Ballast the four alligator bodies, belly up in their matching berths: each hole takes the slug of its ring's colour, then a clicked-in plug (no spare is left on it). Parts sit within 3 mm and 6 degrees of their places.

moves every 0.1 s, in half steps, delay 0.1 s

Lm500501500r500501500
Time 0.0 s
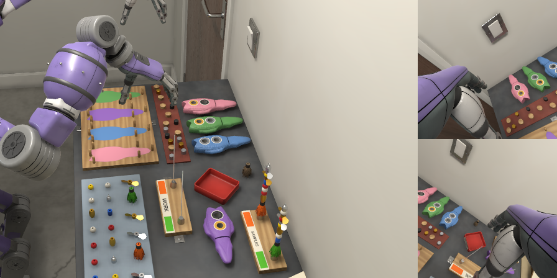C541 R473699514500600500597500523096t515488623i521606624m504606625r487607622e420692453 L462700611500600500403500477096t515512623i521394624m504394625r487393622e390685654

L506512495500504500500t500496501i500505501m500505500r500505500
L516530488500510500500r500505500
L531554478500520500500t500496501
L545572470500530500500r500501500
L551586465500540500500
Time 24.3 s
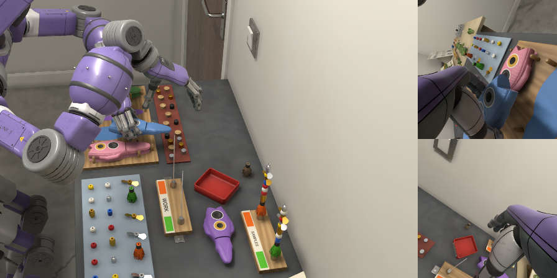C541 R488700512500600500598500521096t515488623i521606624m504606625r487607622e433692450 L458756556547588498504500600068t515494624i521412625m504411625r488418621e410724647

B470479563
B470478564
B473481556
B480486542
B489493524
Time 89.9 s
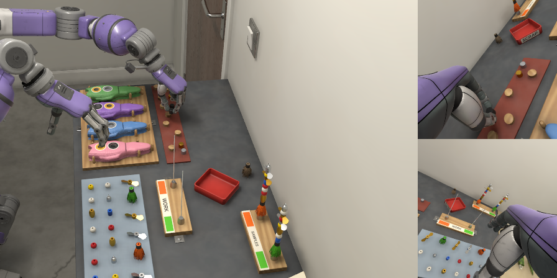C541 R438699479500600500600500493096t515488623i521606624m504606625r487607622e369692436 L483757583500600500406500535003t515467624i516442626m506456568r490460559e402719635

L370482513498516501500m500500497r500499498e438494587
L363490513500518503500e430492586
L365490512500516503500m500499498r500499499
L366490511500516503500
L371494510500516503500
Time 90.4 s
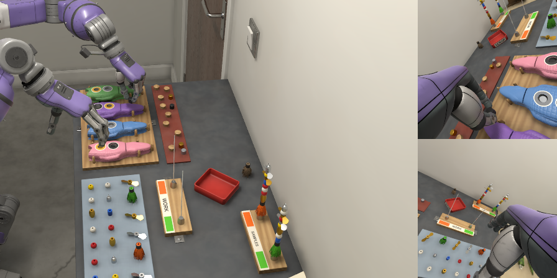C541 R438699480500600500600500493096t515488623i521606624m504606625r487607622e369692436 L450752586501600500412501547003t515467625i516442626m506455564r490458556e387716655

L379506511500514503500
L409520508500510503500
L450538504500506503500
L481540502
hold
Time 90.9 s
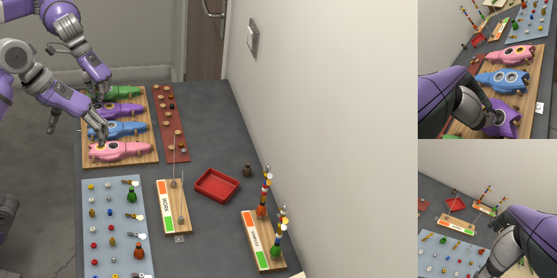C541 R438699480500600500600500493096t515488623i521606624m504606625r487607622e369692436 L428756588500600500417500555003t515467625i516442626m506455564r490458556e371715667

L500506500
hold
hold
L500504500
L500510500
L500512500
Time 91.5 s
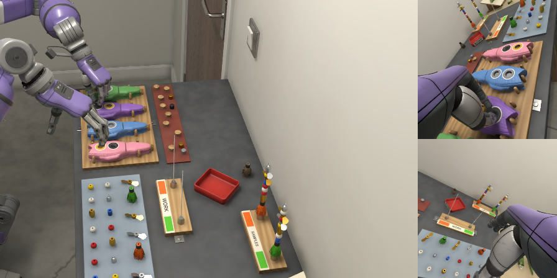C541 R438699480500600500600500493096t515488623i521606624m504606625r487607622e369692436 L428758588500600500417500555003t515467625i516442626m506455564r490458556e371716667

L500512500
L500508500
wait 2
Lt501490497i501509497m500500499
Lt500497499i500503499
Lt500501500i500499500m500500501
Lt500501500i500499500m500500501
